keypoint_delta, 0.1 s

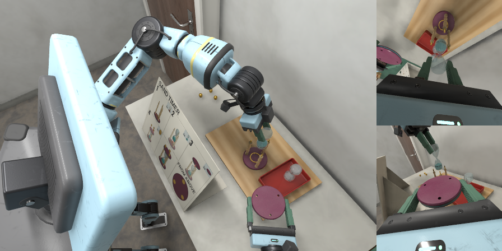R 167 710 129, 8 14 99, 100 1 -8, 95. L 177 647 332, 36 91 -21, 51 -1 86, 36. Base. Camera 886, -9 86 50, 100 10 0

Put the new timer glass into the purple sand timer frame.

R500500500511500499490500501 L500531500497500497502500505
